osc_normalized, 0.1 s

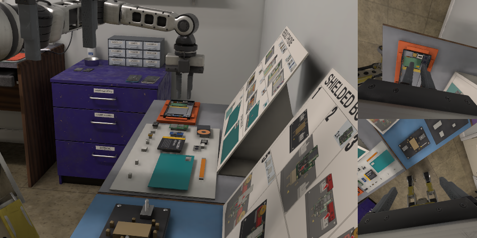R 384 -42 285, 0 0 -100, 0 -100 0, 110. L 283 585 42, 1 -1 -100, 94 35 0, 19. Base. Camera 811 -517 394, -42 85 -33, 89 45 3

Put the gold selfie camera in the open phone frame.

[0.000, 0.000, 0.000, 0.000, 0.000, 0.000, -1.00, 0.019, -0.145, 0.006, 0.000, 0.000, 0.000, 0.66, 0.000, 0.000, 0.000]
